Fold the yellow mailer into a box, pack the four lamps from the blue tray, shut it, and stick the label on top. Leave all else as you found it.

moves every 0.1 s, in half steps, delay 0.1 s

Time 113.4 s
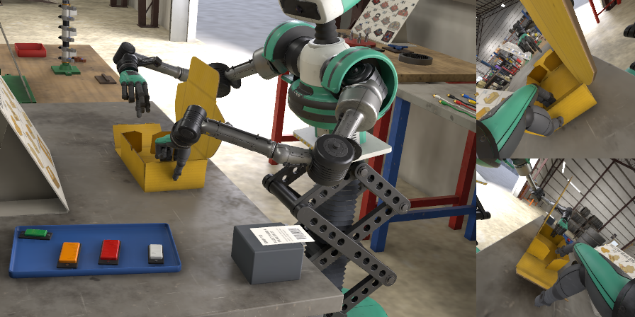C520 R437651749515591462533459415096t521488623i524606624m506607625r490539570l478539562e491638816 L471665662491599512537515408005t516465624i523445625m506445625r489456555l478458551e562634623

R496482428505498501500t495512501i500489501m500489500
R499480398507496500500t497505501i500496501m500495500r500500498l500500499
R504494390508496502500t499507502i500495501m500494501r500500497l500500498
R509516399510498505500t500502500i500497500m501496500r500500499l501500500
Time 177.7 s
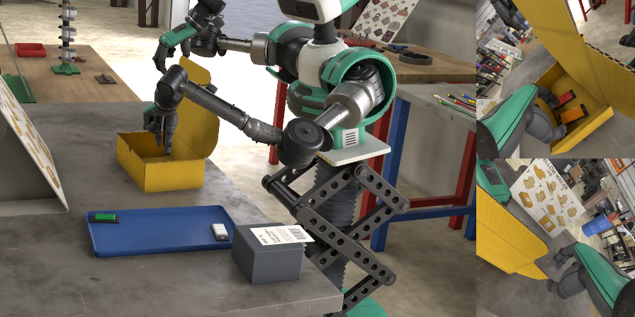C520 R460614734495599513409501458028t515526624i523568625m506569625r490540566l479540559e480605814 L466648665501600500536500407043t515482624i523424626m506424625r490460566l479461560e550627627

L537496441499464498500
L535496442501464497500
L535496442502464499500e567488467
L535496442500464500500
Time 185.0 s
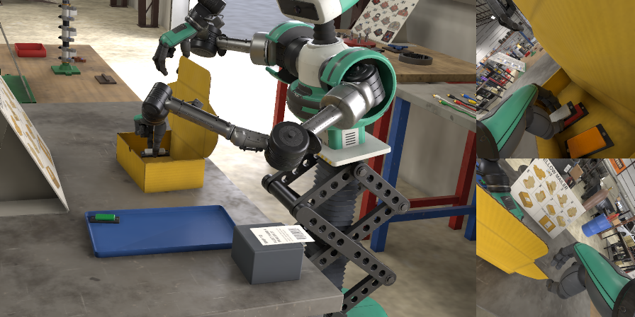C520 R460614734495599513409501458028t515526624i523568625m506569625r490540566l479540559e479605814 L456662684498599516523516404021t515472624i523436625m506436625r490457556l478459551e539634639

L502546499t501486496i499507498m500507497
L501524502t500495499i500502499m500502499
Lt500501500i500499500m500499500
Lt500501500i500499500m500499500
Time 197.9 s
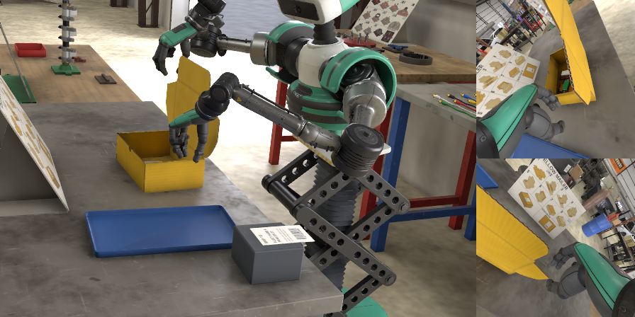C520 R460614734495599513409501458028t515526624i523568625m506569625r490540566l479540559e479605814 L483646645501600501582500443030t515475624i524431626m507430625r490460566l479461559e582621614

L538500451500462500500
L538502454499464498500
L538502454499464498500
L538508451500464500500
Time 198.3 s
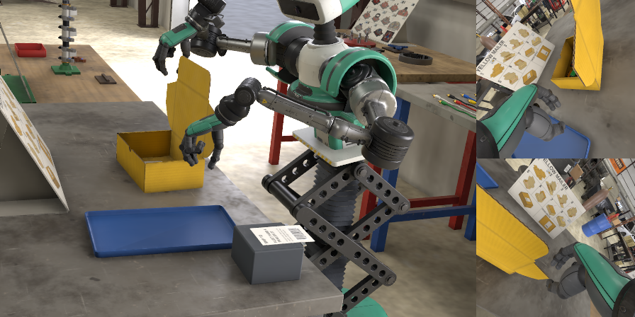C520 R460614734495599513409501458028t515526624i523568625m506569625r490540566l479540559e480605814 L491647634501600501595499468030t515476624i524431626m507430625r490460566l478461560e596613613

L540516450500464500500
L538522451500464500500
L537526452500462500500
L538528451499462498500
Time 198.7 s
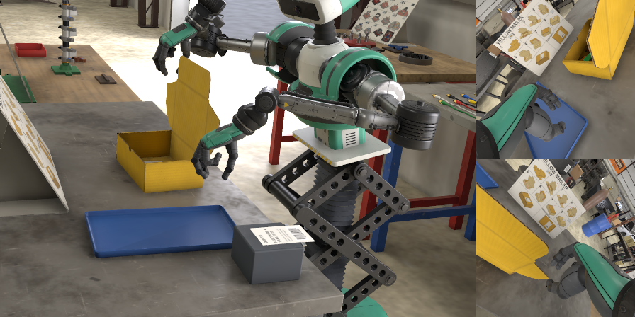C520 R460614734495599513409501458028t515526624i523568625m506569625r490540566l479540559e480605814 L500650624501600501600499495030t515476624i524431626m507430625r490460566l478461560e609600614

L539530453499464498500
L539532453500464500500
L538532451500464500500
L528522465500474500500
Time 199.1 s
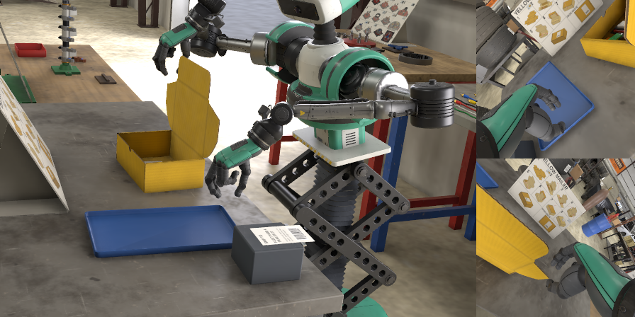C520 R460614734495599513409501458028t515526624i523568625m506569625r490540566l479540559e479605814 L508657613501600501597499523030t515476624i524431626m507430625r490460566l478461560e615591618

L512510486
hold
hold
L498526501
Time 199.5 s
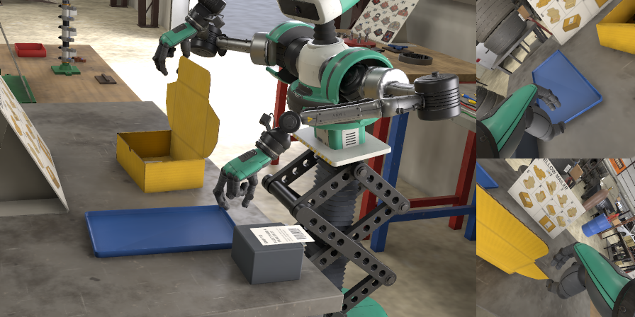C520 R460614734495599513409501458028t515526624i523568625m506569625r490540566l479540559e479605814 L511660610501600501595499531030t515476624i524431626m507430625r490460566l478461560e616589618

L501550502
L501550502500498500500
L500538500
L500530500
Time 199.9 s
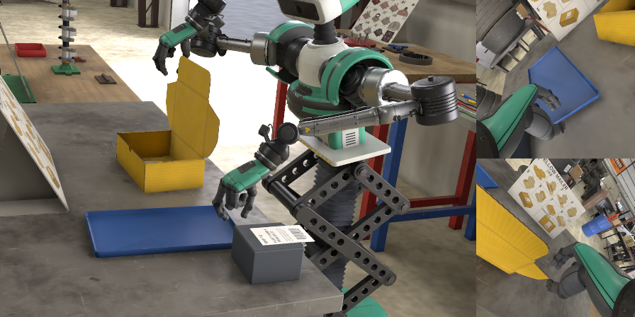C520 R460614734495599513409501458028t515526624i523568625m506569625r490540566l479540559e479605814 L511668610501600501595499531030t515476624i524431626m507430625r490460566l478461560e614593617

L502528499
L500518500
Li500499500
hold
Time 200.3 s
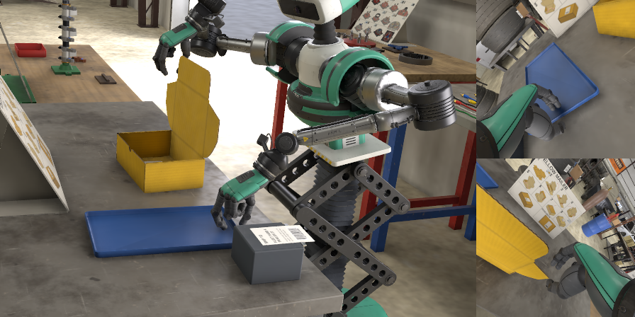C520 R460614734495599513409501458028t515526624i523568625m506569625r490540566l479540559e480605814 L511672610500600501595500532030t515476624i523432625m507430625r490460566l478461560e613594616

Lt500498500i500502500m500502500
L503506501t500496500i500504500m500504500
Lt500496500
Lt500496500i500504500m500504500
Lt500496500i500505500m500504500
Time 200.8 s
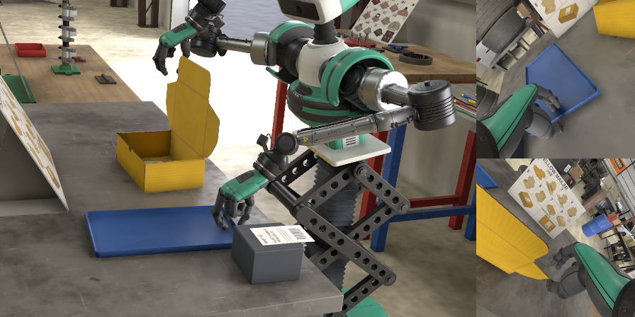C520 R460614734495599513409501458028t515526624i523568625m506569625r490540566l479540559e480605814 L510672610500600501595500532024t515472624i523434625m506434625r490460566l478461560e613594616

Lt500496500i500505500m500504500
Lt500497500i500506500m500504500
Lt500497500i500506499m500504500
Lt500496500i500507499m500504500
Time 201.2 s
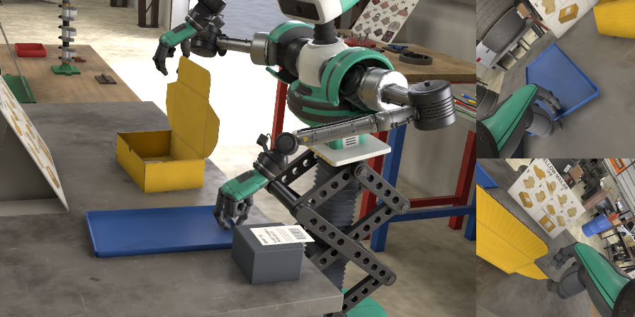C520 R460614734495599513409501458028t515526624i523568625m506569625r490540566l479540559e479605814 L510672610500600501595500532015t515468624i524437626m506439625r490460566l478461560e613594617

Li500507499m500504500
Lt500498500i500505500m500504500
Lt500501500i500504500m500505500
Li500505500m500505500
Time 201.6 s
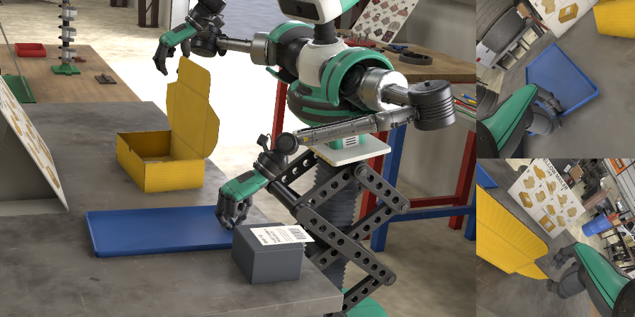C520 R460614734495599513409501458028t515526624i523568625m506569625r490540566l479540559e479605814 L510672610500600501595500532008t515466624i524443625m506444625r490460566l478461560e613594617

Li500505500m500505500
Lt500498500i499501500m499500500
Lt501489497i498504498m499503498r500500498l500500499
Lt501481494i498507496m499506496r500500497l501500497
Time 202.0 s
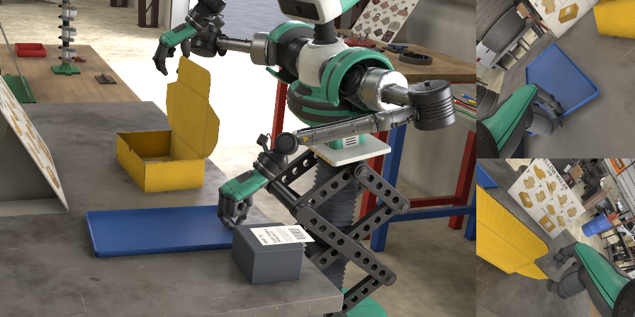C520 R460614734495599513409501458028t515526624i523568625m506569625r490540566l479540559e479605814 L510672610500600501595500532004t515466625i524446626m506448625r490460566l478461560e613594616

Lt502477492i498510496m500509496
Lt502480492m500508496r500500497l501499497
Lr500500497l501500497
Lr500500497l500500498
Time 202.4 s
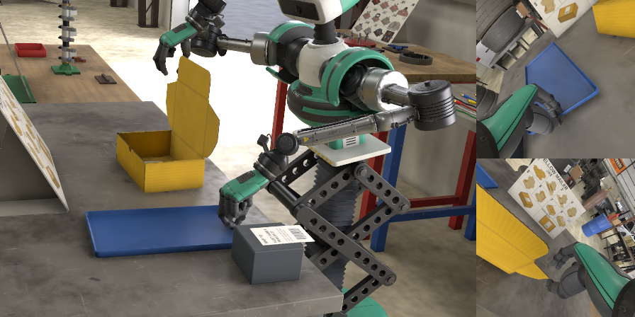C520 R460614734495599513409501458028t515526624i523568625m506569625r490540566l479540559e480605814 L511672610501600501595499532000t515462624i523450624m507450624r490460563l479460556e613594617

Lr500500497l500500498
hold
L499506498r500499497l500499498
L488506488
L474506476
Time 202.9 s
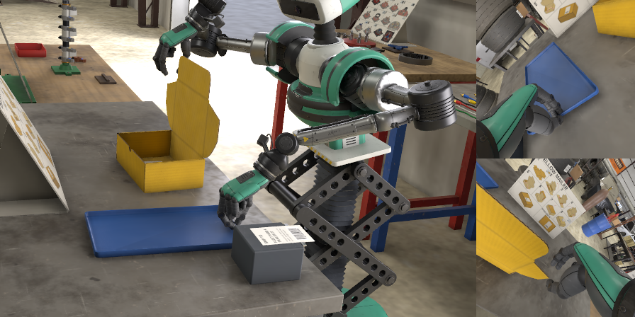C520 R460614734495599513409500458028t515526624i523568625m506569625r490540566l479540559e479605814 L511672610501600501595499532000t515463624i523450624m507450624r491459558l479460553e613595616

L456506458i498506498r499499498l500499498
L442506446
L437506442
L437506442t503480492r500498499
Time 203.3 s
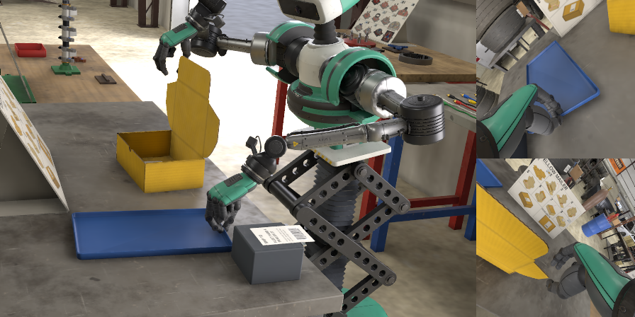C520 R460614734495599513409500458028t515526624i523568625m506569625r490540566l479540559e479605814 L500672601501600501595499531000t515463624i522451624m507450624r490459556l478459551e605608614

L437506442e438564498
L437506442e430552500
L437506442
L439508445
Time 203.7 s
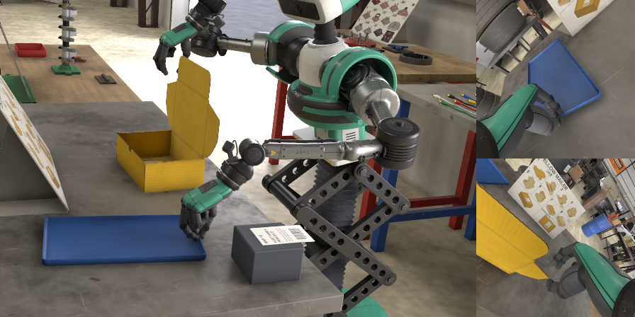C520 R460614734495599513409500458028t515526624i523568625m506569625r490540566l479540559e480605814 L487673589501600501595499531000t515463624i522451624m507449624r490457556l478459551e590620614

L450508455
L463508469t502485494i500503498m499507496
L481508484t501495499i500501500m499502499
Lt500501500i500499500m500499500
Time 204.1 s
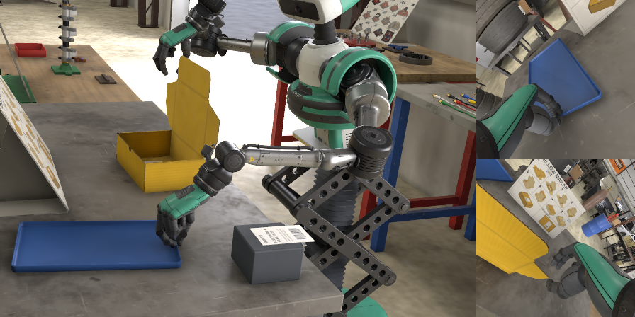C520 R460614734495599513409500458028t515526624i523568625m506569625r490540566l479540559e480605814 L478673581501600501595499531000t515464624i522451624m507450624r490457556l478459551e579624615

Li500498501
Lt500501499i500497500m501498500
Lt500501499i500496500m500497500
Lt500504500i500489501m500491501r500501501l500501501
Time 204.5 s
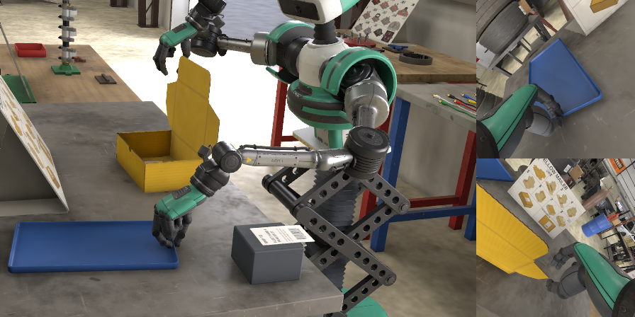C520 R460614734495599513409501458028t515526624i523568625m506569625r490540566l479540559e480605814 L477673581501600501595499531002t515467624i522451623m507449623r490457556l478459551e579624615

L501506497t500510501i501483502m500483502r500501502l501502503
Li502478502m500481502r500502506l501502505
Lt500504500i502479502m499483502r500501504
Lt500499500i502483502m499488502r500503504
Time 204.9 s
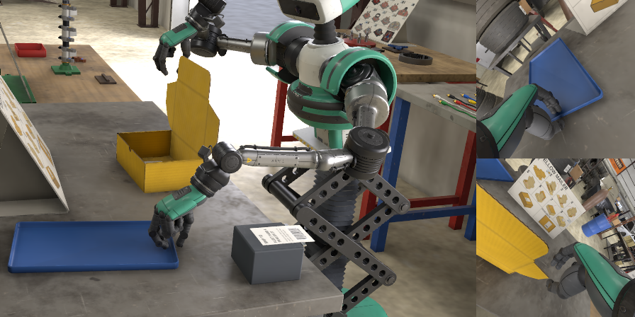C520 R460614734495599513409500458028t515526624i523568625m506569625r490540566l479540559e480605814 L477673581501600500595499531025t515475625i523436624m507434624r490459560l479461555e580624615

Lr500502503l500500502
Lm500496502r500501503
Li501496502m500498502r500500502l500500502
Li501498502m500500502r500500502l500500502
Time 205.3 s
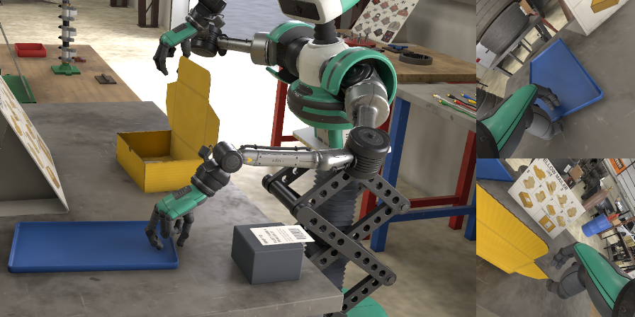C520 R460614734495599513409500458028t515526624i523568625m506569625r490540566l479540559e480605814 L477672581500600500595500531031t515473624i524427625m506428625r490461564l479461557e580624615

Li501500502m500500502r500500502
Li501500501m501501501r500499501l500500502
Li501501500m501502501r500499501
Li500502500
Li500502500m500502500
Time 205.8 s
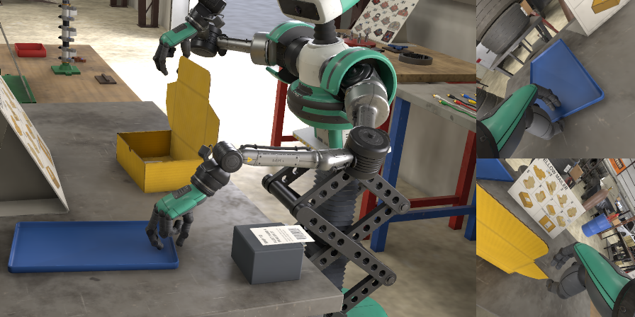C520 R460614734495599513409501458028t515526624i523568625m506569625r490540566l479540559e480605814 L477672580500600500595500532028t515473624i524430626m506431626r490460566l478461560e580624615

Li500503500m500503500
hold
Li500504499m500503500
L503508501
L503488501i499505499
L503462501m500501500
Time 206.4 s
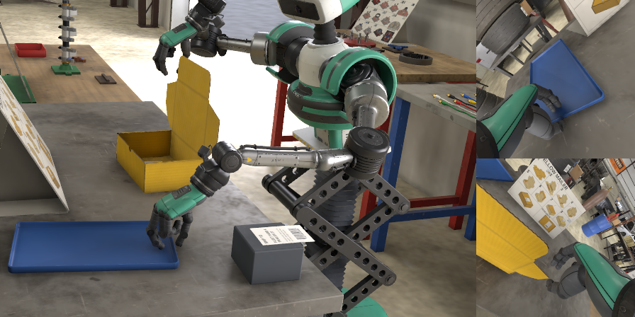C520 R460614734495599513409501458028t515526624i523568625m506569625r490540566l479540559e480605814 L477672580500600500595500531025t515473624i524433625m506434626r490460566l478461560e579624615

L500440500i499501500
L503438505t500501500i500497500m500498499
L508442537499498498500
L515446568496496498500
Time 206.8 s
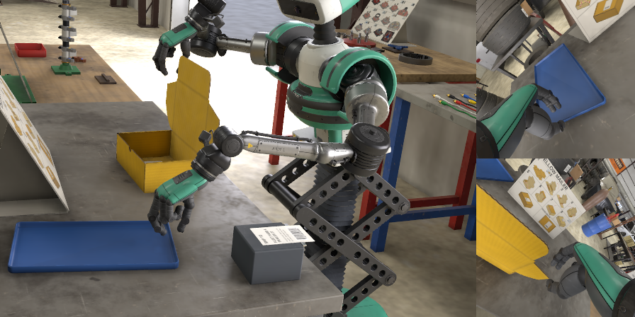C520 R460614734495599513409501458028t515526624i523568625m506569625r490540566l479540559e480605814 L478661582501600500595499532025t515474624i523433625m506434625r490460566l478461560e581621614

L520446584496496498500m500499500
L519446586496496498500
L519446586496496498500
L519446586498496497500
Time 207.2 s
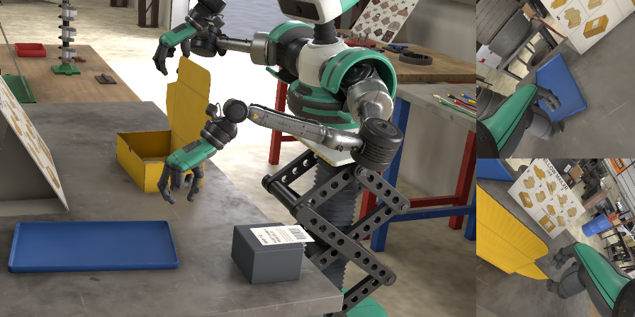C520 R460614734495599513409501458028t515526624i523568625m506569625r490540566l479540559e480605814 L481649599502600497594499535027t515474624i524432625m506432625r490460566l478461560e587617613

L519446586498496497500
L519446586497496499500e496486498
L520446588497496499500e486488499
L520446588498496497500e472494500
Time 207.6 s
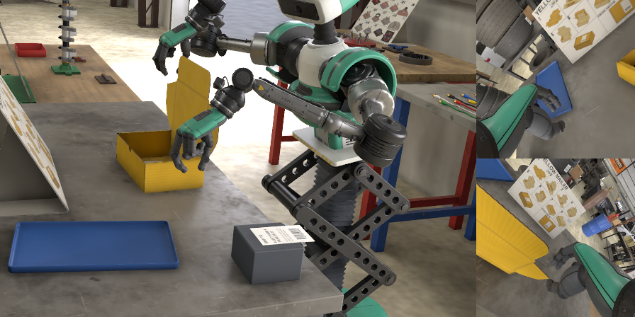C520 R460614734495599513409501458028t515526624i523568625m506569625r490540566l479540559e480605814 L486638617503600494593500538027t515474624i524432625m506432625r490460566l478461560e586614612

L517446587498496497500
L517446587498496497500
L517446587496496498500
L519446586496496498500
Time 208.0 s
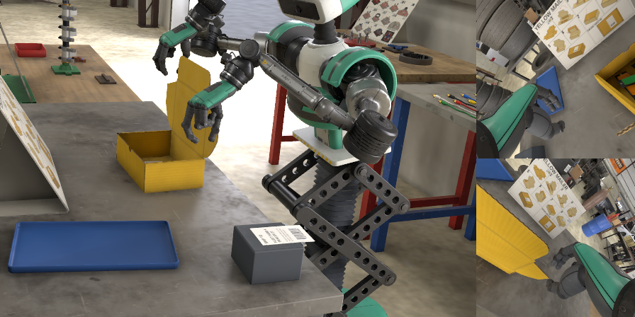C520 R460614734495599513409501458028t515526624i523568625m506569625r490540566l479540559e480605814 L490626636505600492591499541027t515474624i524432625m506432625r490460566l478461560e576614613

L519446589498496497500e433468510
L517450587498498497500e441446510
L515468572496498498500e455450511
L512490556498498497500e470466509
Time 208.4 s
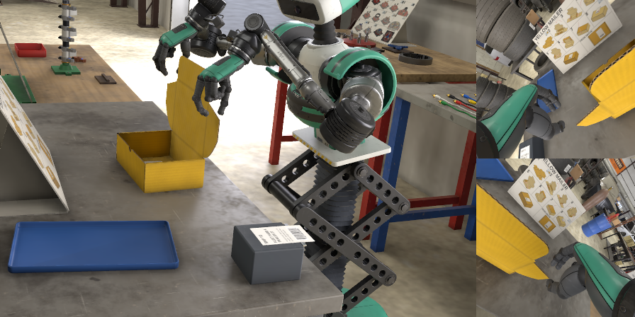C520 R460614734495599513409501458028t515526624i523568625m506569625r490540566l479540559e479605813 L493615654506599489590500543027t515474624i524432625m506432625r490460566l478461560e565605615

L509502530e485480507
hold
L500500500500500500500
hold
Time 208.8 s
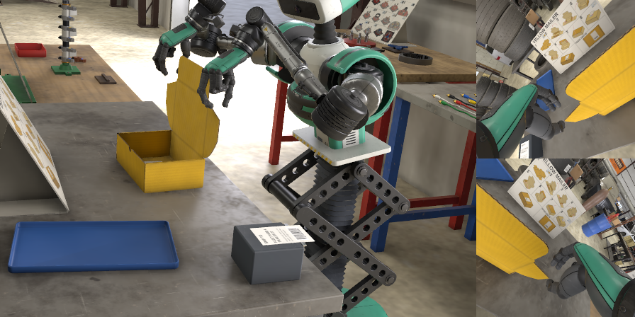C520 R460614734495599513409501458028t515526624i523568625m506569625r490540566l479540559e480605814 L495615659507599488590499544027t515474624i524432625m506432625r490460566l478461560e563603616

hold
R494524506501498502500t500501500i500498500m500498500e509496523 L500524507502498499500t500498500i500502500m500502500e509496495
R491550508t500503500i500499500e516502539 L500550512502496499500t501495499m500501500l501500499e514492492
R493560509500498500500t501514497i500494499m500494498r500500498l500500498e515514533 L503558510t501488497i499505499m500504499r500500498l501500498e517494494
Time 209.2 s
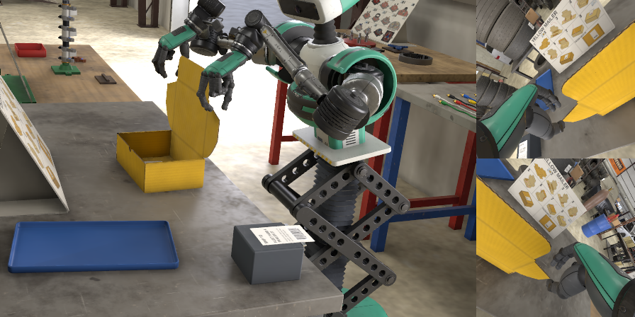C520 R459619735494599513410500457025t515527624i523567625m506567625r490540566l479540559e481604817 L495621660508599489589498545024t515472624i524433625m506433625r490460566l478461560e564602615

R498552504t500500501i501500500m499500500r499500500l500499500 L502550503500498500500t500498500i500501500m500501500r499500500l501500500e516502495
R500530500t501509498i500495499m500495499r500500499l500500499 L500530500t500494499i500503499m500504499r500500499l500500499
Rt500495502i500501501m500501502r500500501l500500501 Lt500506502i501499501m500500501r500500501l500500501
R502500499m500500501l500500501 L502500499
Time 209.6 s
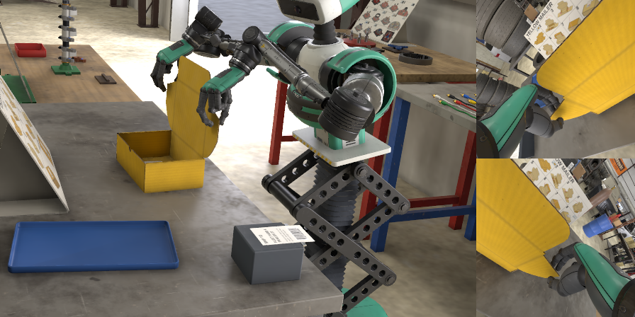C520 R458626735494599513410500457014t516534623i524563625m506563624r490540565l479539559e482607820 L495628661508599489589498546015t515466623i524436625m506436624r490460565l479461559e566603615

Rt499498501i500500501m500500501 Lt500501501i500500501m500501501
Rt500504500i500495500m500495500 Lt500495500i500505500m500505500
Rt500506500i500494500 Li500506500
Rt500505500i500494500m500495500 Lt500495500i500506500m500505500
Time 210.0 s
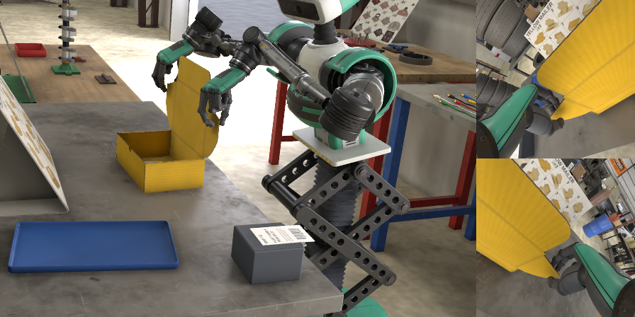C520 R458626735494599513410500457012t515534624i524561626m506561625r490540566l479539560e482607820 L495628661508599489589498546012t515466624i524439626m506439625r490460566l479461560e566603615

Rt500504500i500494500m500495500 Lt500496500i500506500m500505500
Rt500505500i500494500m500495500 Lt500496500i500506500m500505500
Ri500494500m500494500 Lt500496500i500507500m500505500
Rt500505500i500495500m500494500 Lt500496500i500506500m500505500
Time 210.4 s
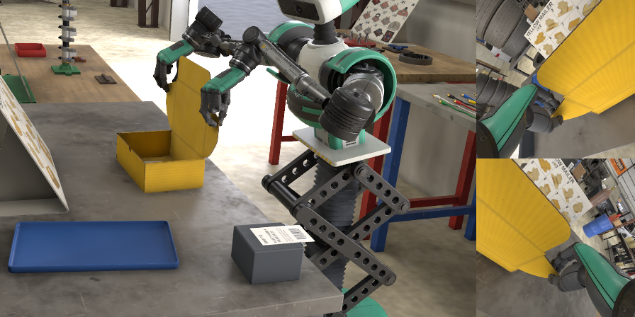C520 R458626735494599513410500457001t515538625i524555626m506555626r490540566l479539560e482607820 L495628661508599489589498546002t515462625i524445626m506445626r490460566l479461560e566603615

Rt500507497i499495498m500497498 Lt500499500i499503499m500501500
Rt502523490i497489495m499492494r500500498l500500498 Lt501484494i497508496m499506496r500500499l500500499
Rt505536480i495483491m498486490r500500497l501500497 Lt503470485i496514493m499512492r500500497l500500497
Rt506538478i495481490m498483490 Lt505461477i495520490m498517489l501500497
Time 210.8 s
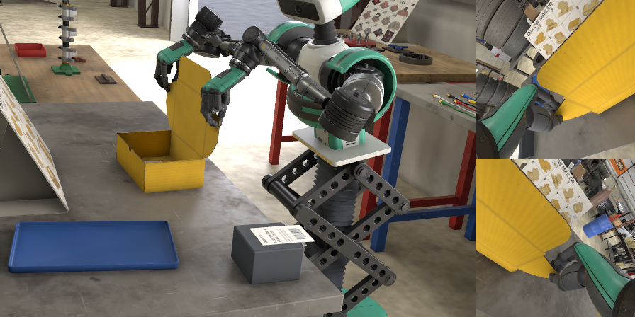C520 R458626735494599513410500457000t515541624i525553626m507553624r490540564l479539558e482607820 L495628661508599489589498546000t515460624i524447626m506447625r490460565l479461559e566603615

Ri494481490r500500497l501501497 Lt506464479r500500497
Rr500500497 Lt506464479i494520490m497518490r500500497l501499497
Rl500500498
Ri495480490r500500497l500500498 Lt505464479r500500497
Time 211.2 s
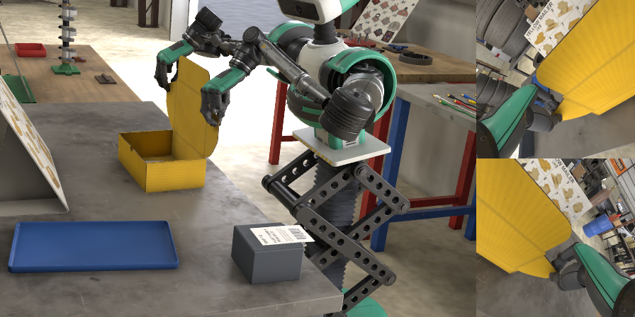C520 R458626735494599513410500457000t515541624i523553625m508553624r490540561l479540555e482607820 L495628661508599489589498546000t516459624i525448626m507447625r490460561l479460555e566603615

Lm498518489r500500497l500500498
Rm497483490r500501497l500501498
Lr500499498l500500498
hold
R502496499i494481490r499501499l500501498
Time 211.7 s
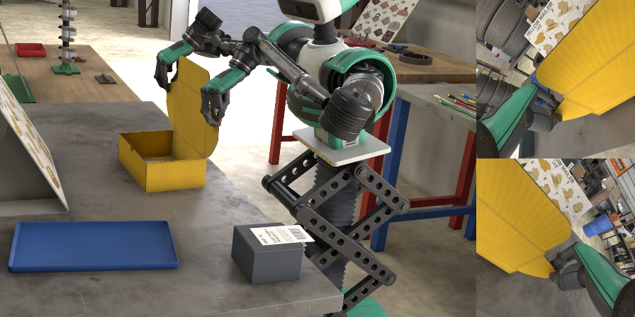C520 R458626735494599513410500457000t515541624i525552625m507553625r490541558l479541552e482607820 L495628661508599489589498546000t515459624i525448625m506447625r491459558l479460552e566603615

Lr499499499l500499499
hold
Ri495480490r500501499
Lr500499499l500499499
R499500498498492501500 L498500501500508500500
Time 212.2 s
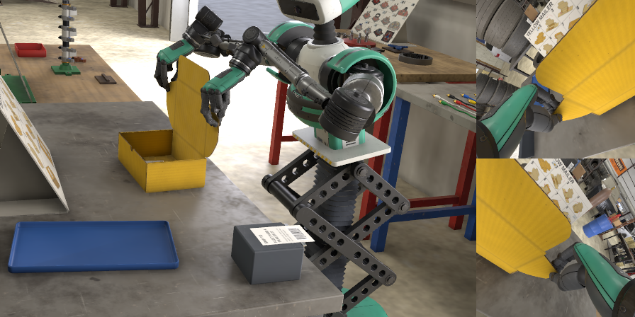C520 R458626735494599513410500457000t515541624i524553625m507553625r490542556l478542551e482607820 L495628661508599489589498546000t515459624i525448625m506447625r490458557l478459551e566603615

R494500494495478503500 L493500500499522505500
R493498492494468506500 L488498500498532508500
R492498491494464506500 L488498500498536508500
R491498489494462506500 L488498500499538510500
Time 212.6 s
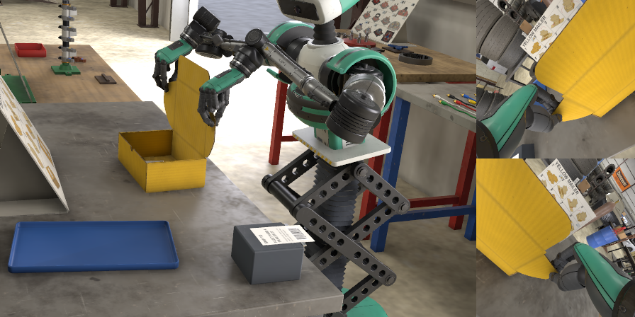C520 R456626734489599508420496440000t515541624i524552625m507553624r490542556l478542551e485608825 L493628660501599486596502528000t515459624i525448625m506447625r490458556l478458551e572604613

R491498489494462506500 L488498500499538510500
R491498489494464506500 L487498501499536510500
R491498489494464506500 L487500501499536510500
R493498488492462507500 L487500501501538509500
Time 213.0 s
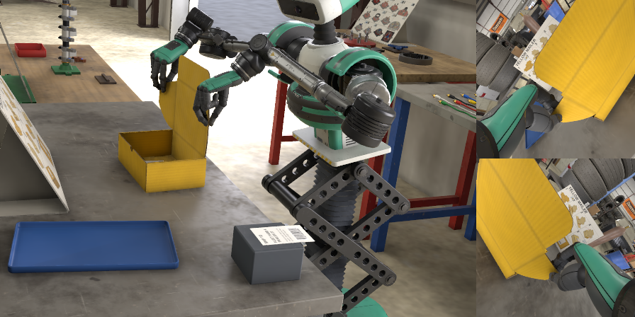C520 R454626731483599501440491421000t515541624i524553625m507553624r490542556l478542551e488610829 L490628660491599486600509501000t515459624i525448625m506447625r490458556l478458551e580605612

R495500487491462505500 L487500501502538508500
R495500487492464502500e510500513 L488500503502536508500
R495500487492464502500 L488500503502536508500
R495498487490464503500 L486500504503536510500t507463478i493520489r500499500
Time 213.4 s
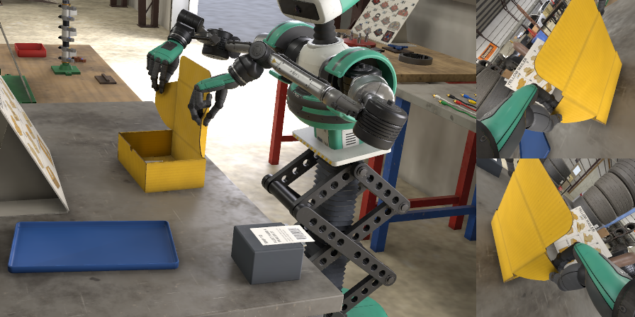C520 R452626728481598491464485408000t515541624i524553625m507553625r490542556l478542551e490611832 L487628660483598491595515474000t515459624i525448625m506447625r490458556l478458551e586605611

R495500487492464502500 L486500504503536510500
R495498487491466501500 L485500502504534507500
R495498487491466501500 L485500502504534507500
R495500487491464501500t507536479i494479489r500501500 L485502507506536506500
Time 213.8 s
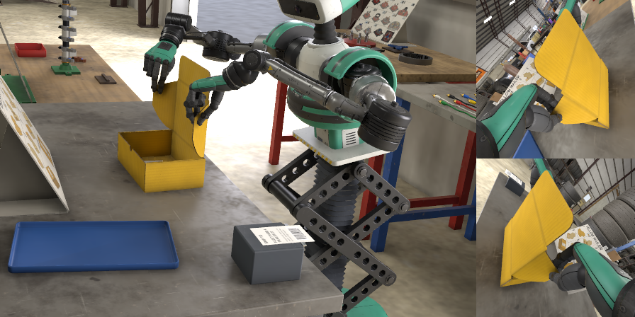C520 R451626725484597481489479403000t515542624i525553626m507553625r490542556l478542551e490613831 L483628661476597499585521451000t515459624i525448625m506447625r490457556l478458551e588606612

R495502484492464498500 L485502507508536505500
R495502484492464498500 L484502505508536505500
R495500484492464498500 L484504505508536505500e479508501
R497500483492464495500 L484504505508536505500
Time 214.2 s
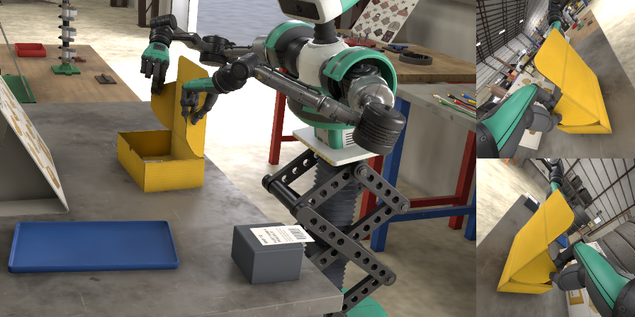C520 R450626722492595471515473405000t515542623i523553626m507553625r490543556l478542551e487617825 L480628663474596511568527432000t515458624i525448625m506447625r490457556l478458551e584608612

R497502483492464495500 L485504507509536504500
R494504483492466495500 L483504506511536503500
R494506483493466492500 L480508505512534500500t507465479i493522489m499519488
R490508480496466489500e478502441 L476510503512532497500
